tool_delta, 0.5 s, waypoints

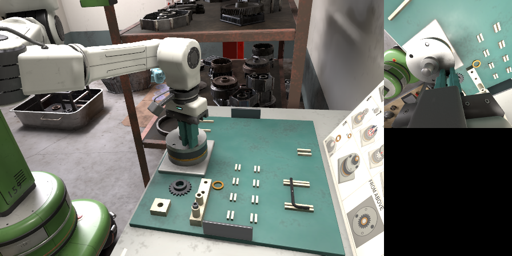R -39 406 608, 1 100 0, 81 -1 -59, 11. Base. Camera 507, -4 52 85, 100 8 0

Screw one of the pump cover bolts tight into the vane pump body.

R501500500501501639489 B500500500
